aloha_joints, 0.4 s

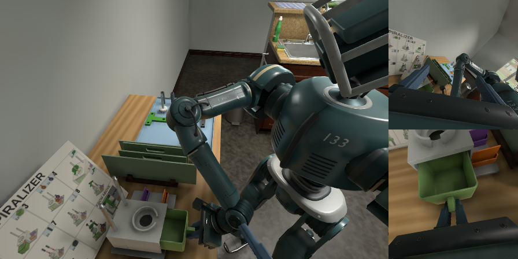R joints 93 0 -124 104 -119 87 146, 422 -36 45, 51 -34 -79, -55 -83 1, 11. L joints 57 32 -14 88 -58 86 -18, 483 135 423, -7 -99 -10, -91 2 42, 110. Torso joints 453. Base. Camera 537 190 715, -35 -66 -66, -89 46 1
[0.988, 0.555, -0.251, 1.535, -1.016, 1.496, -0.318, 1.00, 1.631, -0.001, -2.156, 1.814, -2.075, 1.518, 2.545, 0.10, 0.453, 0.000, 0.000, 0.000]

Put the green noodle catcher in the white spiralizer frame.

[0.982, 0.555, -0.251, 1.536, -1.016, 1.496, -0.323, 1.00, 1.655, 0.077, -2.194, 1.764, -2.103, 1.426, 2.458, 0.00, 0.456, 0.000, 0.000, 0.000]
